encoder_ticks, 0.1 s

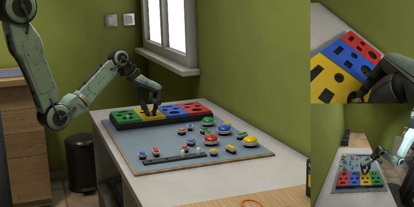R joints -42 8 118 -14 -91 18, 485 324 72, 1 0 -100, 94 33 1, 4, tips 20 38 149, 22 67 151, 8 54 76, -14 52 67. Torso joints 611. Base. Camera 678 -1611 572, -9 97 -24, 100 8 -5
1568,2144,3389,1889,1015,2256,4,20,38,149,22,67,151,8,54,76,-14,52,67,611,0,0,2048

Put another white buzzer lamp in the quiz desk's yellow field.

1569,2145,3387,1890,1016,2255,4,20,37,149,22,67,150,8,54,76,-14,52,67,611,0,0,2048
